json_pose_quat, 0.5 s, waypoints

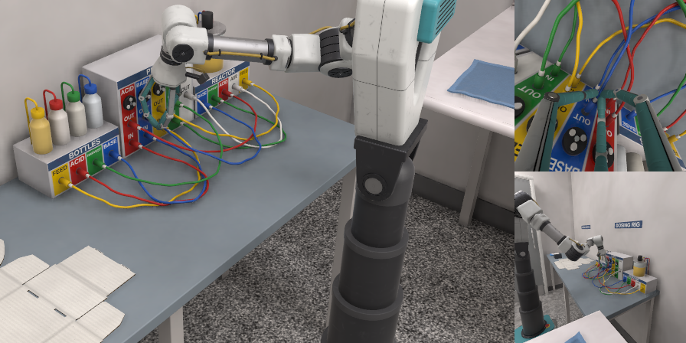R 649 -228 871, 27 -5 -96, 13 99 -1, 2, tips 0 -11 199, 4 3 200, -3 5 198. Base. Camera -275 1092 1795, 37 -75 -55, -89 -46 3
{"arm": {"position": [0.649, -0.228, 0.871], "rotation": [0.136, 0.062, 0.989, -0.015], "gripper": 0.002, "thumb": [0.000, -0.011, 0.199], "index": [0.004, 0.003, 0.200], "middle": [-0.003, 0.005, 0.198]}, "base": [0.000, 0.000, 0.000]}

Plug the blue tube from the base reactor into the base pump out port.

{"arm": {"position": [0.652, -0.229, 0.876], "rotation": [0.136, 0.055, 0.989, -0.015], "gripper": 0.001, "thumb": [0.000, 0.000, 0.196], "index": [-0.012, -0.007, 0.192], "middle": [0.004, -0.003, 0.194]}}
